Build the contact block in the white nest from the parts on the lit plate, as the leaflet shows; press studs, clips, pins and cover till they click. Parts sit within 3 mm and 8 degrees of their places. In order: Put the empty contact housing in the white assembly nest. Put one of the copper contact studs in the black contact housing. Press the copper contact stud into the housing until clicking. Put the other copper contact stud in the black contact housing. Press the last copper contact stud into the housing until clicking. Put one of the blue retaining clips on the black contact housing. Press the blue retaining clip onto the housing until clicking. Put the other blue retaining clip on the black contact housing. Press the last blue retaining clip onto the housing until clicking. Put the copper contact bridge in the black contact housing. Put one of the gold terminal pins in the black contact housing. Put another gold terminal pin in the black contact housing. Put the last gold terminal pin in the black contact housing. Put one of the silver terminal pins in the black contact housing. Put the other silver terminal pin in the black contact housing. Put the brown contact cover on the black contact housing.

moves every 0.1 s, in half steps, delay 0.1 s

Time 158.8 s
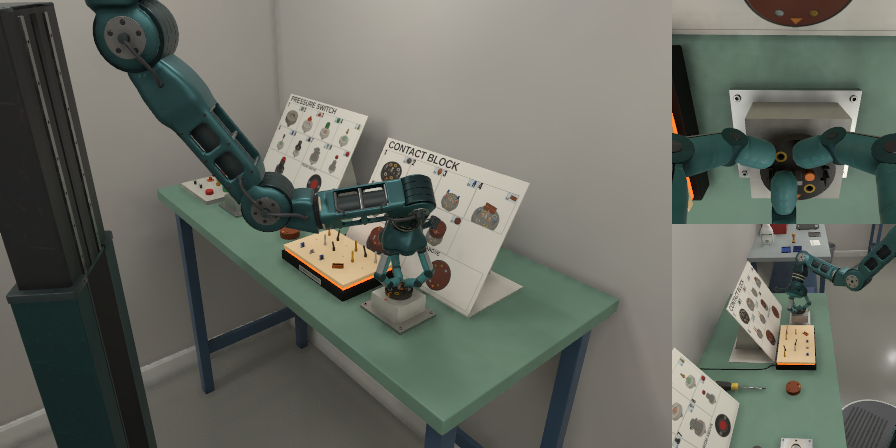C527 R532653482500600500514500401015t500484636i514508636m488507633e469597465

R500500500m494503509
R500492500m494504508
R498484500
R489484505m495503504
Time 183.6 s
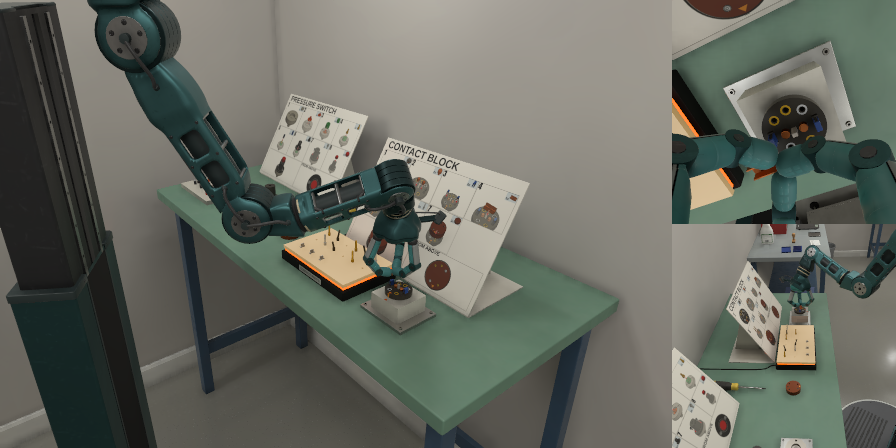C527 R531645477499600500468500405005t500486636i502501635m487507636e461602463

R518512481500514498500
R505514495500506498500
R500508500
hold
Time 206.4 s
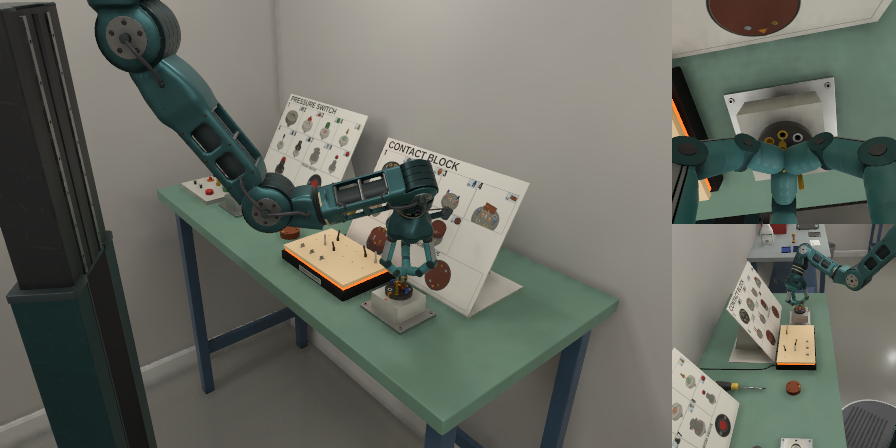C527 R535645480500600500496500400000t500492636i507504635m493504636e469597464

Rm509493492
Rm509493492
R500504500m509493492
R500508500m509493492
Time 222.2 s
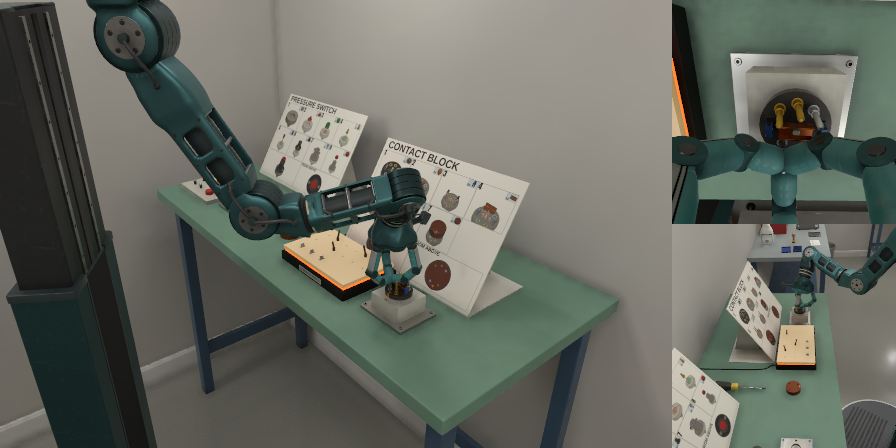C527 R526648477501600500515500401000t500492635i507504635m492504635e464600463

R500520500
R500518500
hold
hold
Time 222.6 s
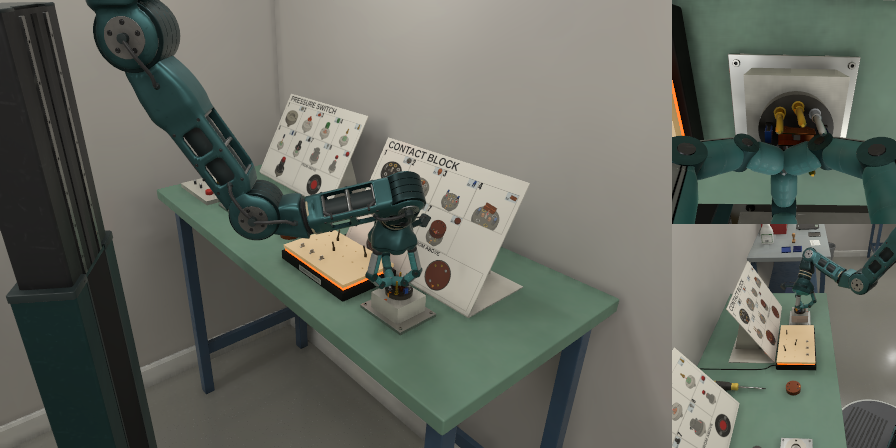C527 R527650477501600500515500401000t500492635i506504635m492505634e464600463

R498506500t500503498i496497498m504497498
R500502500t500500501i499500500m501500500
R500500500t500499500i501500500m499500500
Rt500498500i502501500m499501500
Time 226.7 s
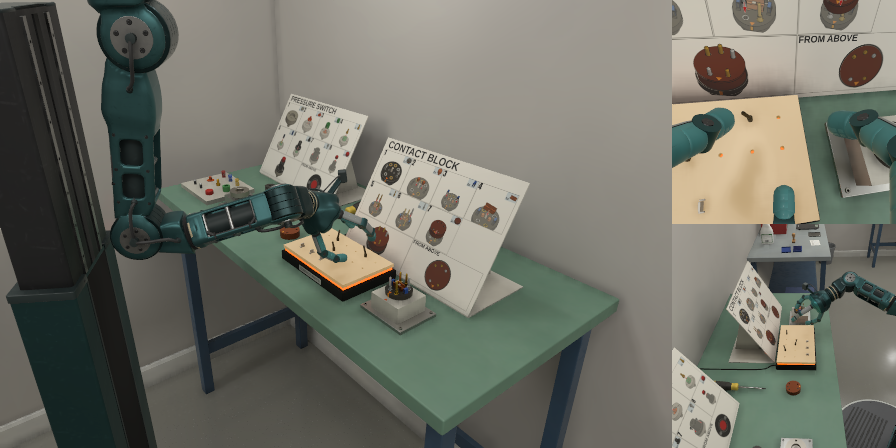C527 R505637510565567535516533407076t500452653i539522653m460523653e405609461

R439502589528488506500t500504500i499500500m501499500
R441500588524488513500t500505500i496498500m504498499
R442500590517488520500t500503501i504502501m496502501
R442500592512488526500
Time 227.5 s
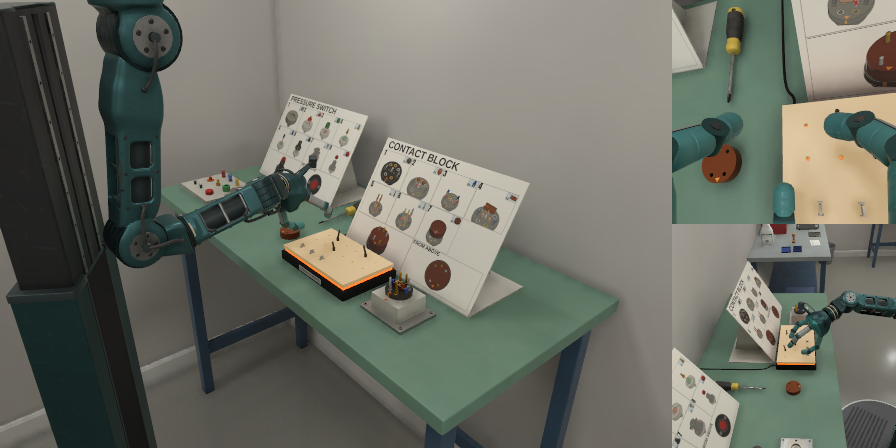C527 R481638547540573555514554417070t500456653i537522653m463522653e414611457

R465496558476496528500
R469498551474498527500
R474500545471500526500
R475500543468500522500
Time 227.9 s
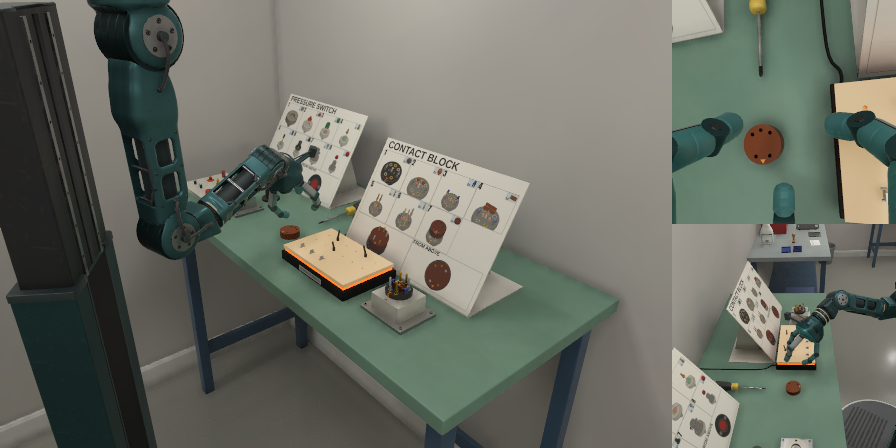C527 R473638559523588541507541409070t500456652i538522653m462522653e425611469

R476502539468500520500
R480508536468500520500
R484516529467500518500
R489524523467500516500
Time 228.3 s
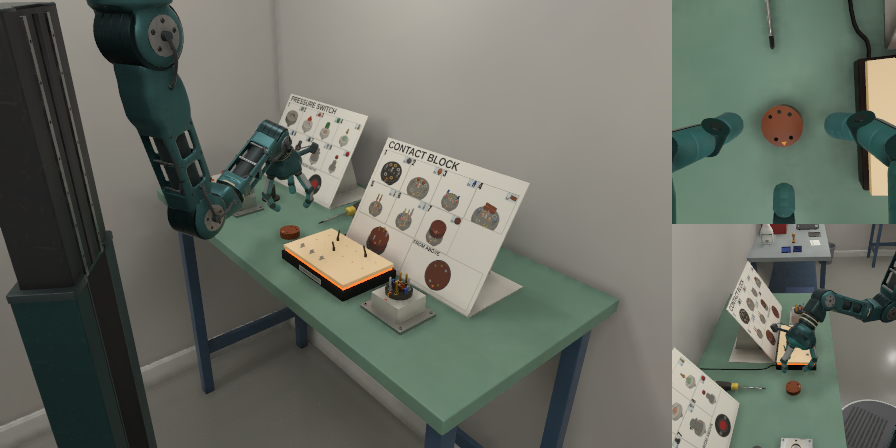C527 R468639567509598519502519402070t500456652i538522653m462522653e434608486

R493532514472500513500
R498538507480500509500
R498538500489500505500
R500530500
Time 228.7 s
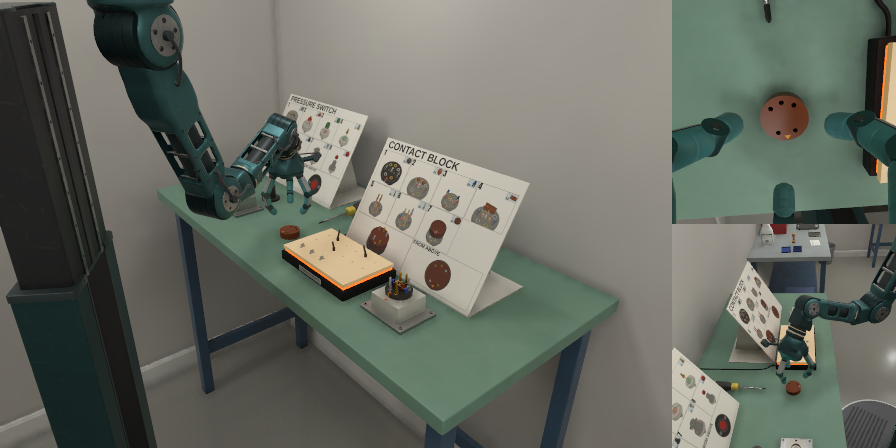C527 R467647569500600500501500400070t500456652i538522653m462522653e437605494

R500520498
hold
R500502500
hold
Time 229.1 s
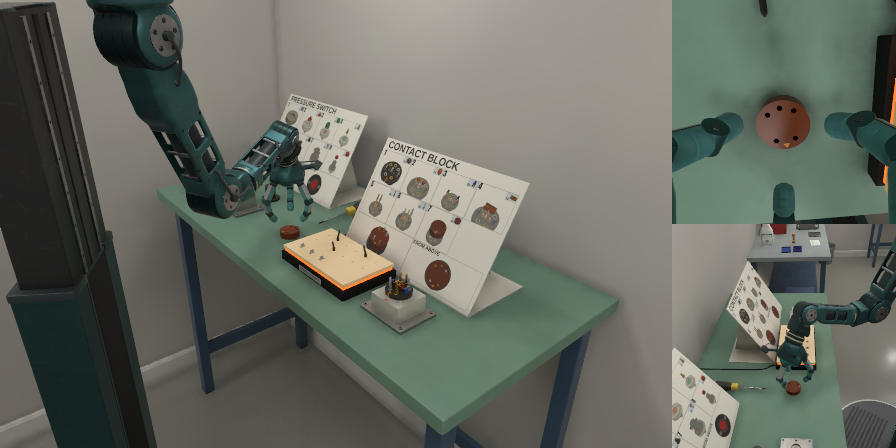C527 R467650569500600500501500400070t500456652i538522653m462522653e437605493

hold
R500508500t500502500i498499500m503498499
R500520500t500506499i492495498m509495498
R500536500t500502499i497498499m503498499
R498546500t500501500i501500500m499501500
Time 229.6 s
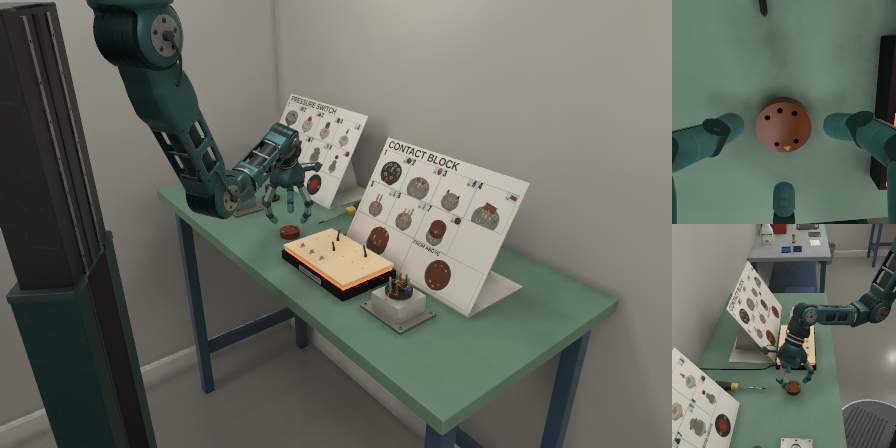C527 R467653569500600500501500400062t500460652i534519652m467519652e437605493

R498542500t500498501i503502501
R500532498
R502522500
R502514500
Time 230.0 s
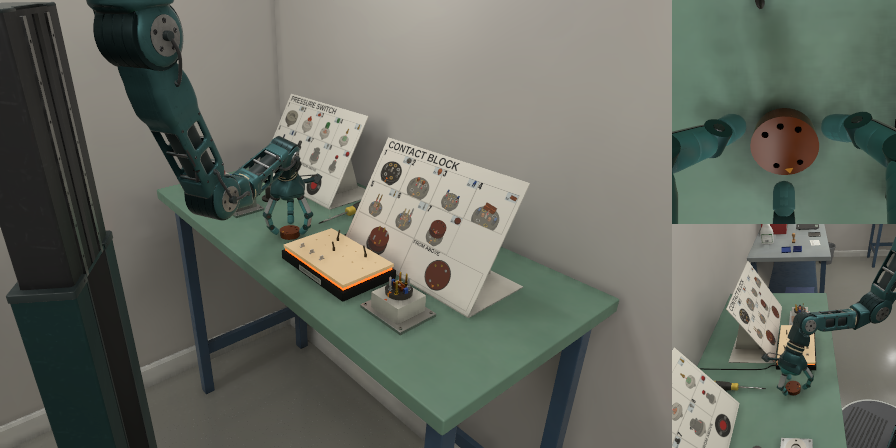C527 R466660569500600500501500400066t500459653i535520652m465520652e436606492

R500506500
hold
hold
R500500500
Rt500503500i498499500m502499500
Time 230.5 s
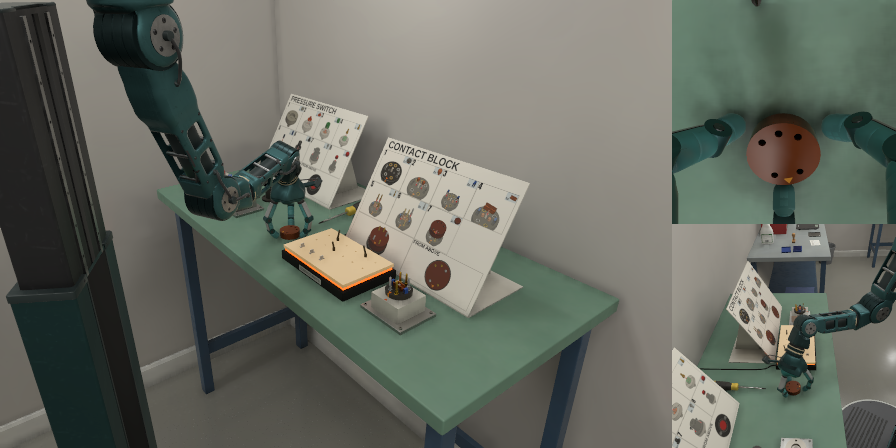C527 R467662569500600500501500400066t500458653i536521652m464521652e436606492

Rt500505500i496498500m504498500
Rt500505500
Rt500506500i496498500m504498500
Rt500506500i496498500m504498500
Rt500506500i496498500m504498500
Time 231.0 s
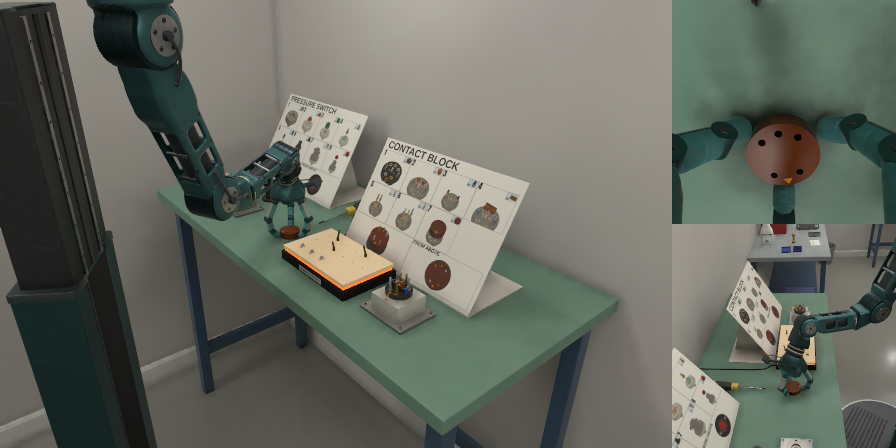C527 R467663569500600500501500400057t500464653i532518652m468519652e436606492

Rt500506500i496498500m504498500
Rt500502499i499499500m501500500
Rt500509496i489494496m511494496
Rt500517493i479488491m521488491
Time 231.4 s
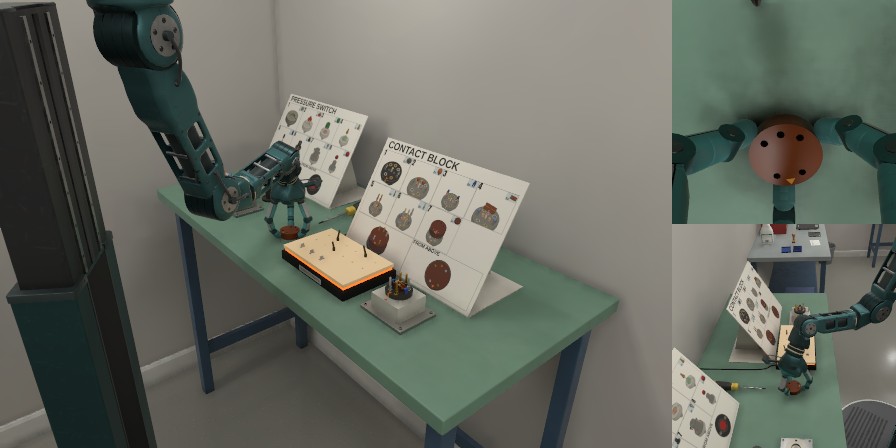C527 R467662569500600500501500400050t500469652i529517652m470517652e436606492

Rt500522491i472484486m528484487
hold
Ri474485487m526485488
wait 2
R500486500
R500470500
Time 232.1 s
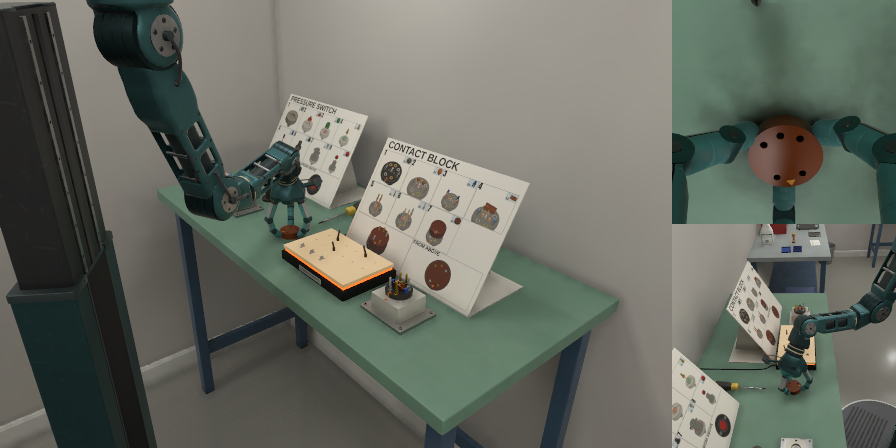C527 R467662569500600500501500400047t500470652i528516652m472516652e436606492

R500454500
R500446500502500500500
R500448500513500495500
R499456496526500489500
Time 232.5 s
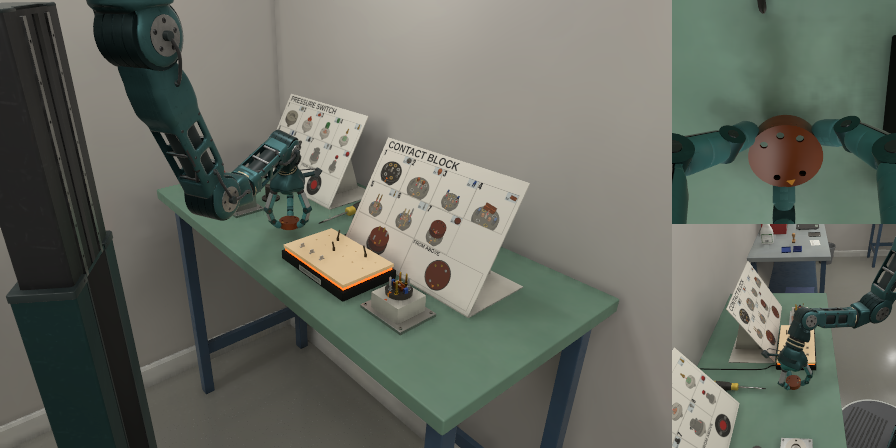C527 R467652569501600502501502400047t500470652i528516652m472516652e436606491

R499460494532500486500
R499458494536500485500
R500456492536502485500
R505458486535502483500
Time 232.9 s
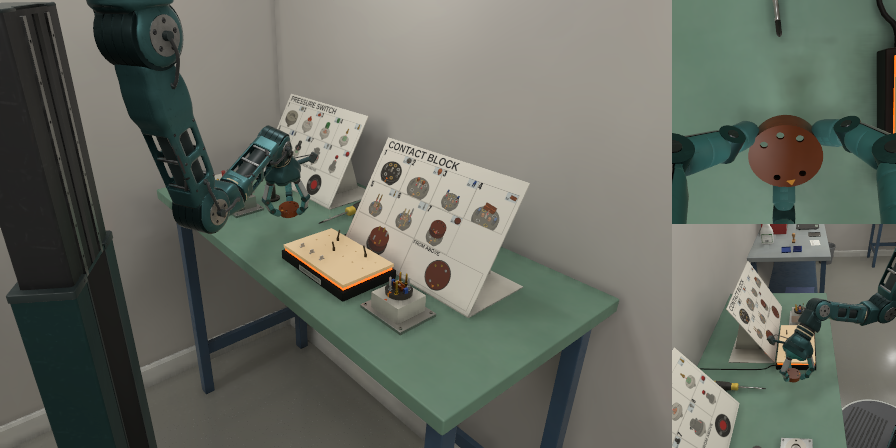C527 R467643569511596526502526403047t500470652i528516652m472516652e430610479

R515466476533502482500
R524476461533502482500
R533488449532502478500
R539498439529504474500
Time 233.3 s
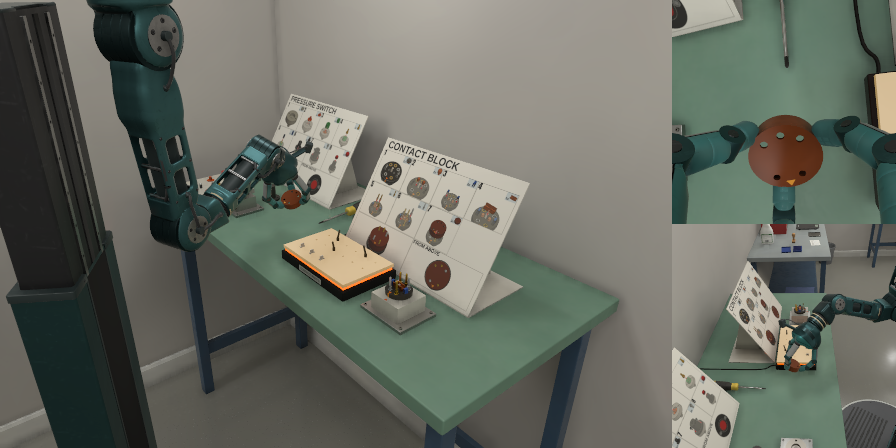C527 R470636563524585548506548412047t500470652i528516652m472516652e422611464

R547504431524508472500
R553504423520510471500
R558504416513510470500
R561502413505512470500
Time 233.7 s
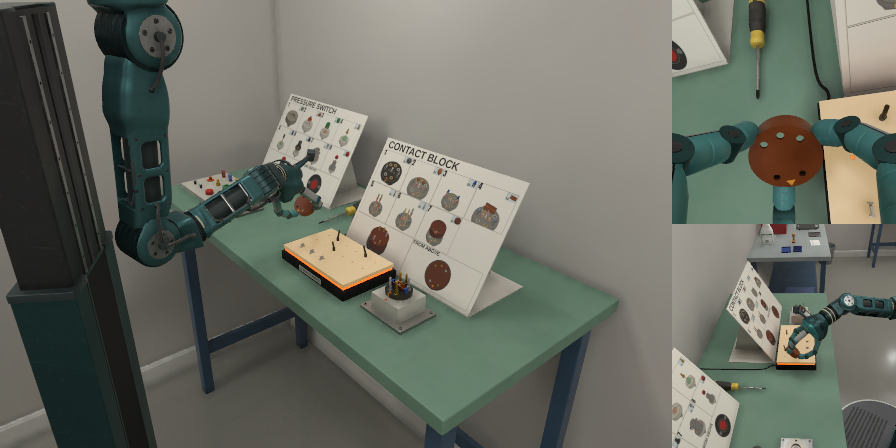C527 R481636548542569559512560421047t500470652i528516652m472516651e410610454

R565502410495512472500
R565500412488514478500
R565500412483514481500
R565500412478514487500
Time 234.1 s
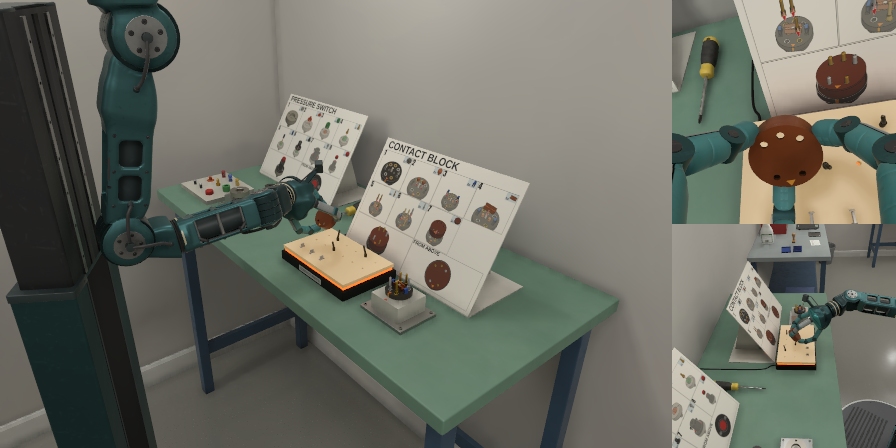C527 R495636529559562552515555418047t500470652i528516652m472516651e404609457

R567500412474514494500
R567498414471514501500
R564498416469512510500
R561498421469512518500
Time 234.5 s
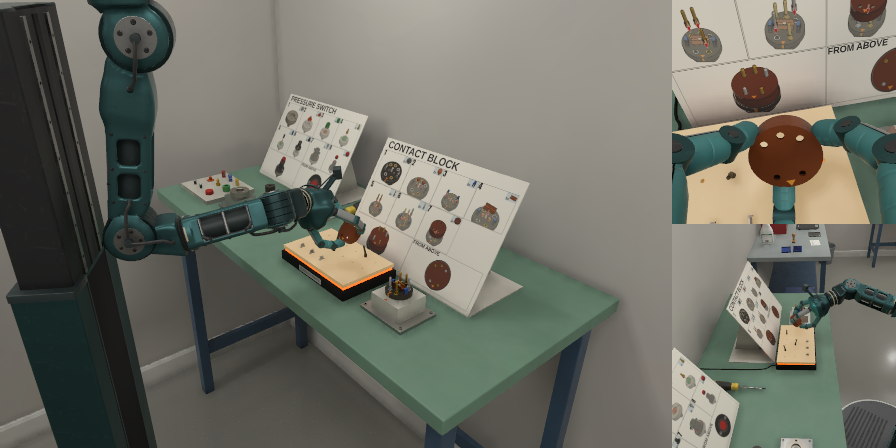C527 R509636510565568534509538408047t500470652i528516652m472516651e410610463

R555498431471510526500
R549498439475508531500
R543498446477506532500
R540498451481504533500
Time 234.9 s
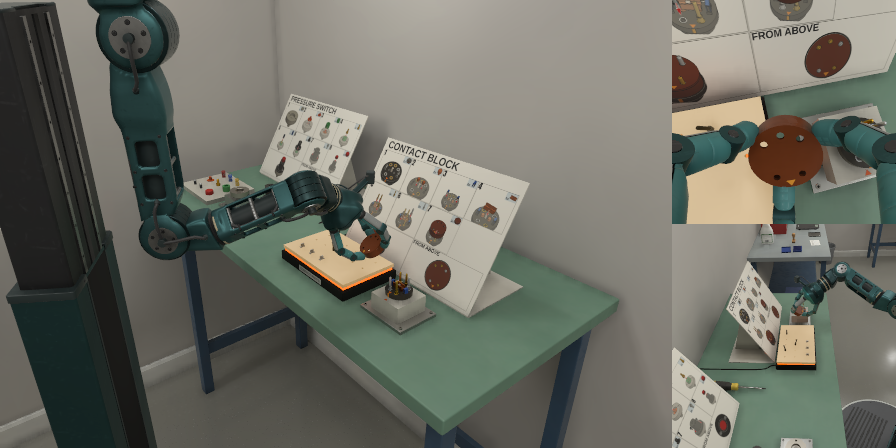C527 R519636495552584516498520402047t500470652i528516652m472516651e429611465

R535498457484504535500
R534498461486502536500
R532498463489502538500
R531498466491502537500
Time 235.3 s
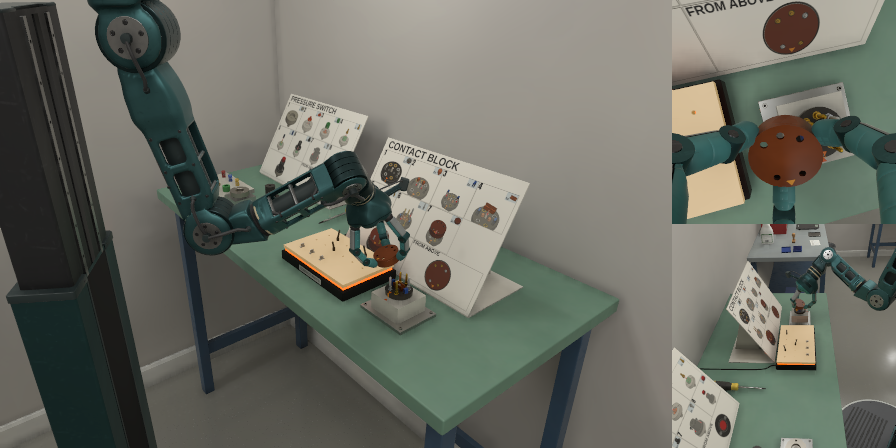C527 R526636485529596506493508401047t500470652i528516652m472516651e450607465

R527502469491502537500
R524506472492500535500
R516510482495500524500
R506514492498500511500
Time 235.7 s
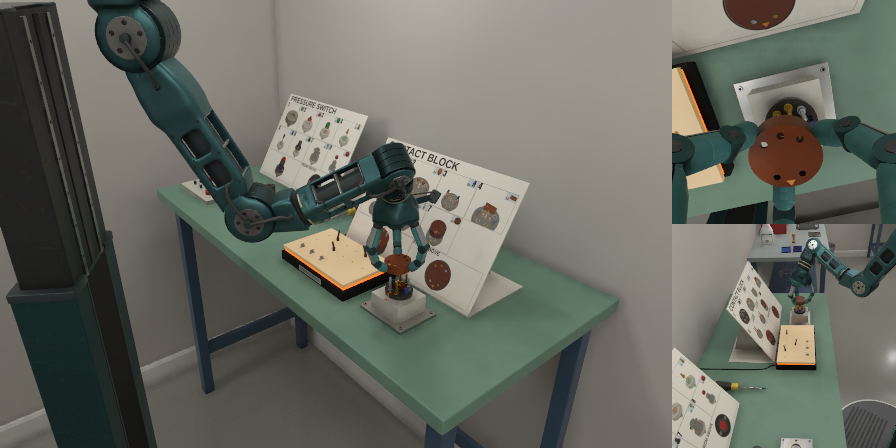C527 R531637479503600500491500400047t500470652i528516652m472516651e465600463

R500510498
R498502500500500500500
hold
hold
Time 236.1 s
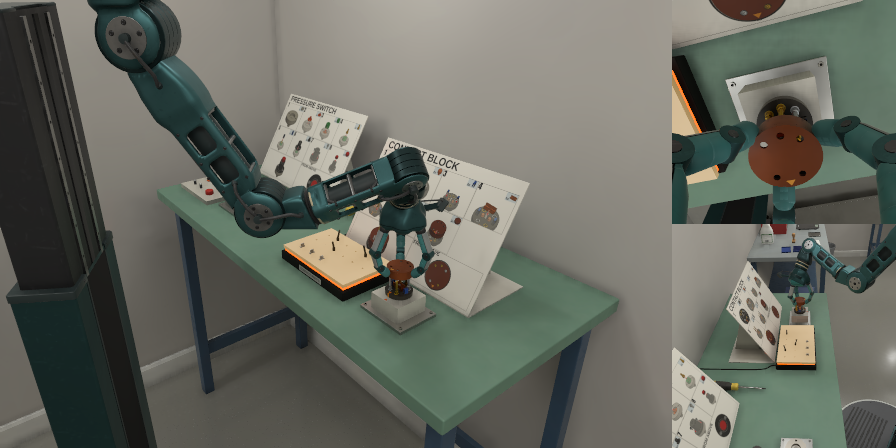C527 R531639478500600499491499400047t500470652i528516652m472516651e466599463

R502510500
R502520500
R500524500
R500524500
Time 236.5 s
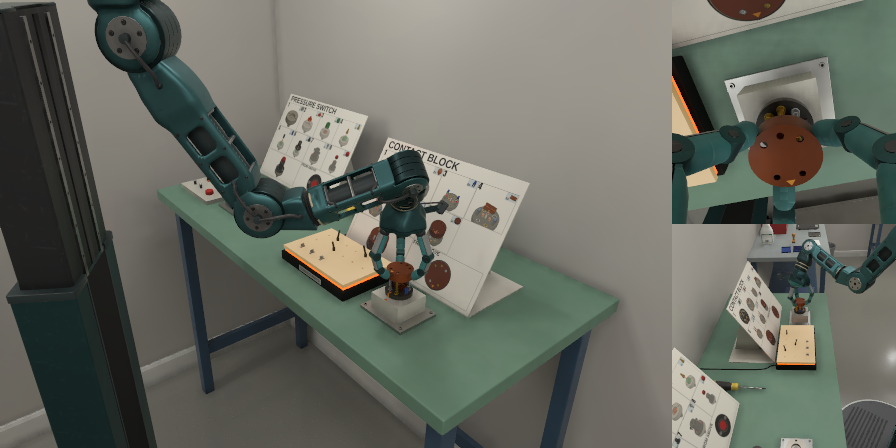C527 R531642478500600499491500400047t500470652i528516652m472516651e465600463

R498520500
R500516500
R500512500
R500512500
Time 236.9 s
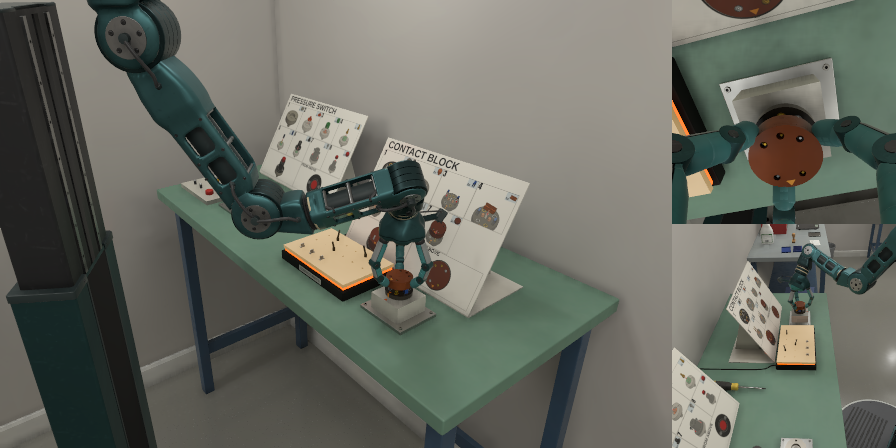C527 R531646478500600500491500400047t500470652i528516652m472516651e464600463

R500512500
R500510500
R500506500
hold
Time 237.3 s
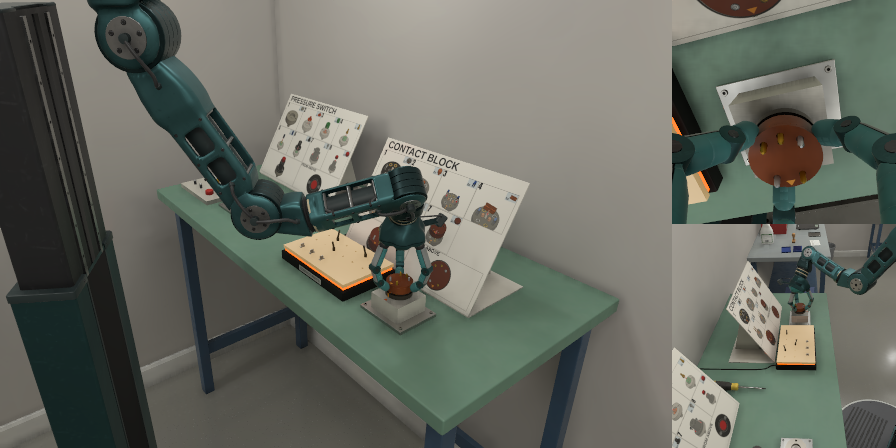C527 R531648478500600500491500400047t500470652i528516652m472516651e464600463

hold
R500506500i473486487m526486487
R500510500i473486487m527486487
R500514500i474486488m527486488
R500520500i473486488m526486488
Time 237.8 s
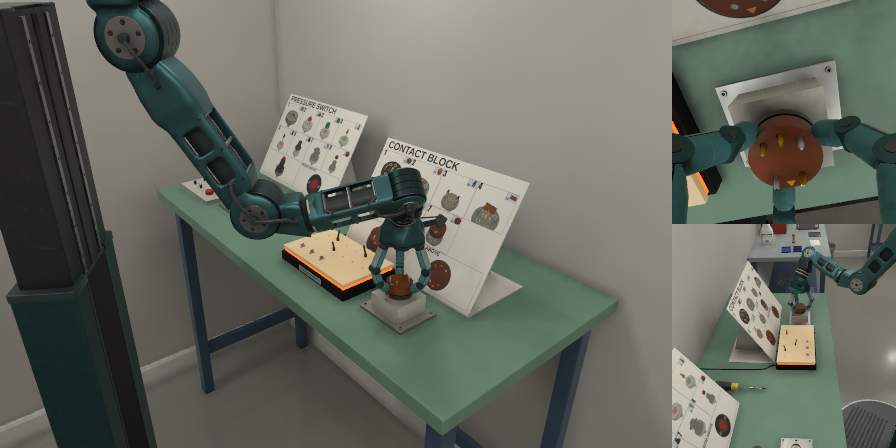C527 R531648478501600500491500400047t500470652i528516651m472516651e464600463

R500524500i473486488m526486488
R500526500
hold
R500524500
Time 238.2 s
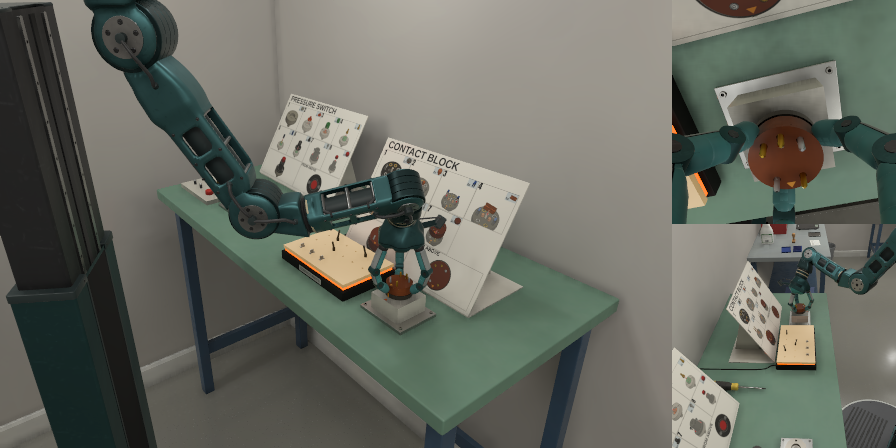C527 R531649478502600500491500400047t500470652i528516651m472516651e464600463

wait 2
R500512500t500511497i486492496m513492496
R500502500t500500501i499500500m501500500
R500502500t500499500i501500500m499500500
Rt500499500i501501500m499500500
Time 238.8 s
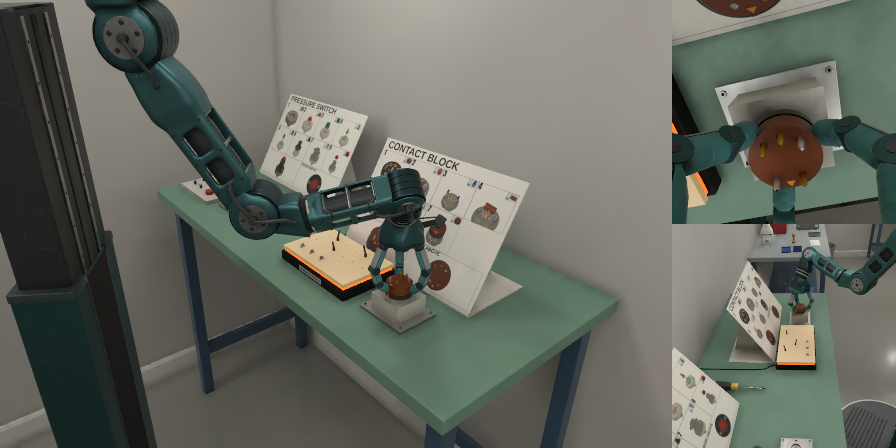C527 R531648478501600499491500400050t500469652i529517652m470517651e464601463

Rt500498499i501501500m499500500
Ri502501500m499501500
Rt500489500i508505500m492505500
R500498500t500488500i511506500m490506500
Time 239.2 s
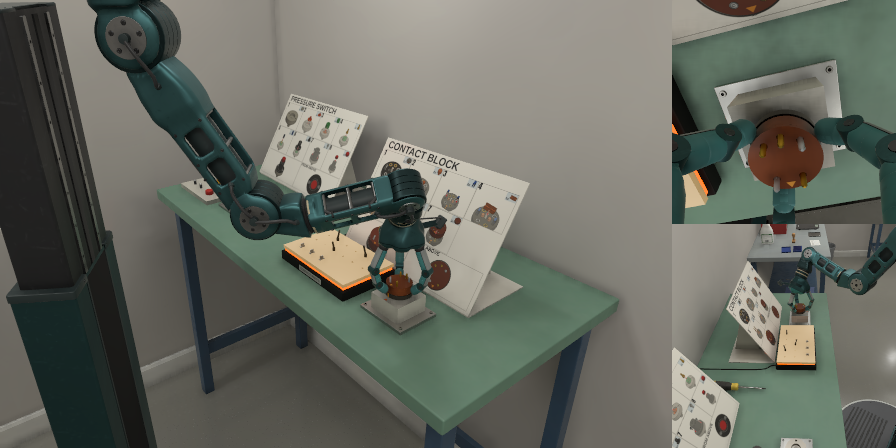C527 R531649478501600499491500400054t500466652i531518652m469518651e464600463

R502486500i508505501m493504501
R500472500t500495500i504502500
R500458500
R500454500501500496500
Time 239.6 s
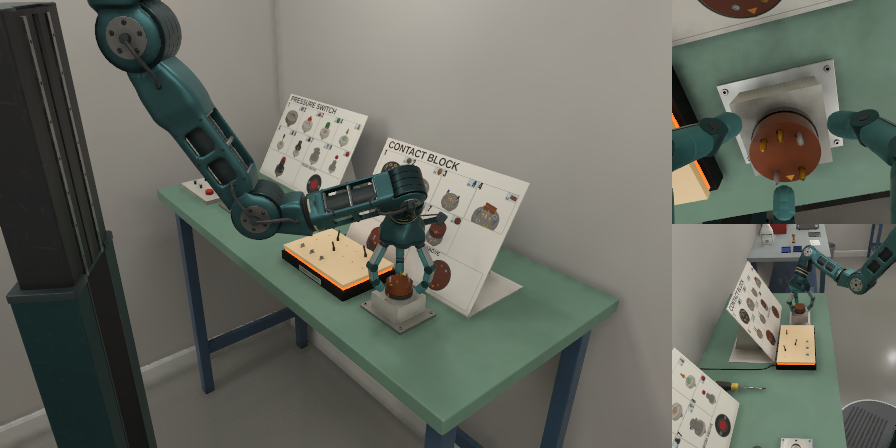C527 R531645478501600499491500400075t500455652i540523652m460523652e464600463

R498458500502500483500
R494468501503500470500
R492472500506500464500
R489474498505500462500
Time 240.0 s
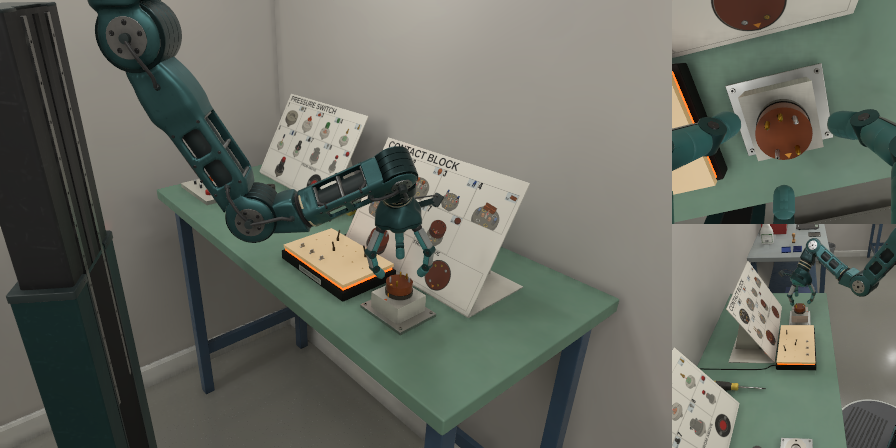C527 R531637478516599501491503400075t500455652i540523652m461523652e457604463

R489474498505500462500
R487476499505500462500
R485478497505500462500
R483478498505500462500
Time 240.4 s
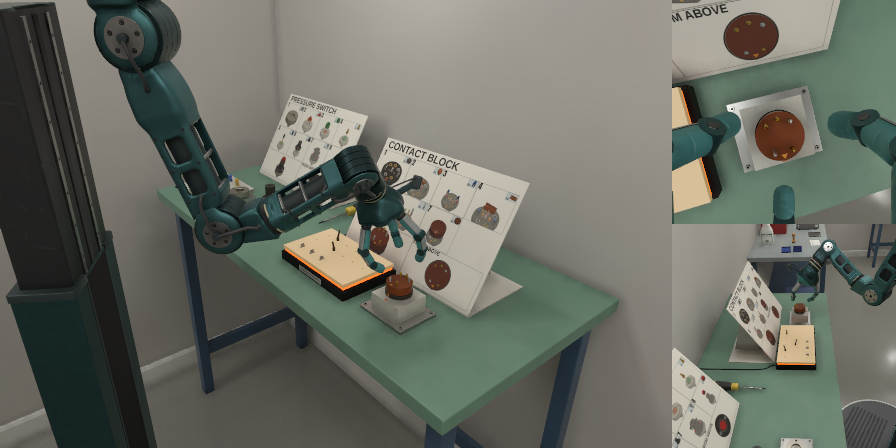C527 R529631478543590505492509401075t500455652i540523652m461523652e442609463

R483478498505500462500
R483478498505500462500
R483478498505500462500
R483480498504502464500
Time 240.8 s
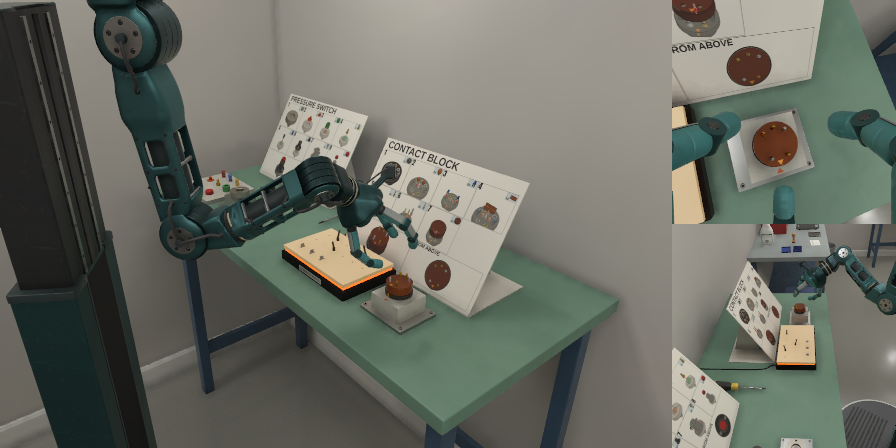C527 R526625478566575508496514401075t500455652i540523652m461523652e425611464

R485482497505502468500
R487486497504500472500
R493492498502500483500
hold
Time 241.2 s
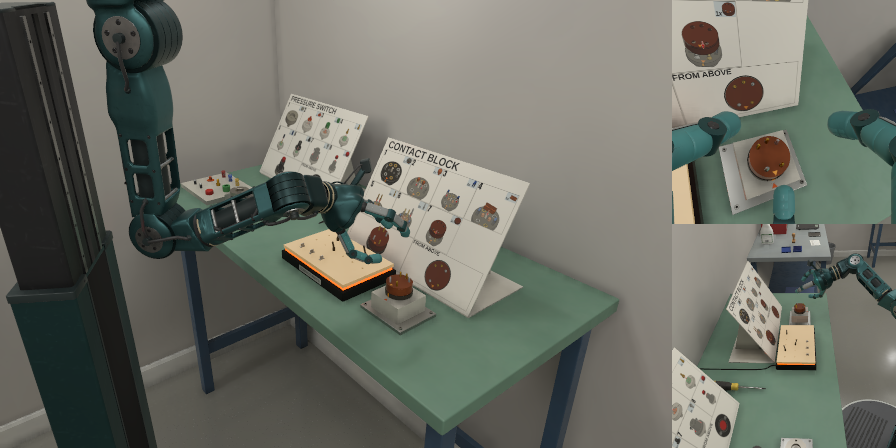C527 R524621477581558509499517402075t500455652i540523652m461523652e415611466

hold
hold
hold
hold
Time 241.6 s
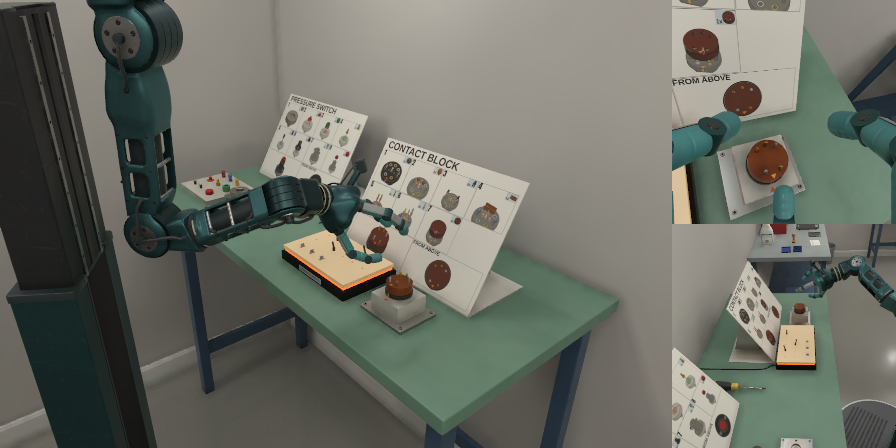C527 R524621477581557509499518402075t500455652i540523652m461523652e415611466

hold
hold
hold
hold
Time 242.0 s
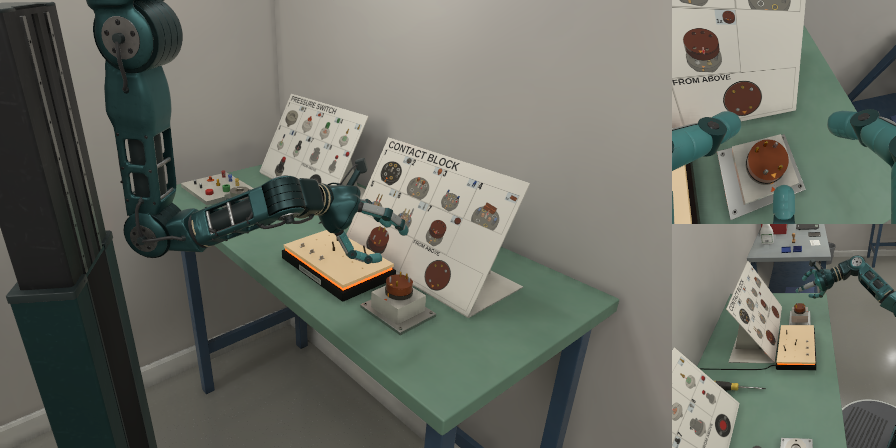C527 R524621477581557509499518402075t500455652i540523652m461523652e415611466

hold
hold
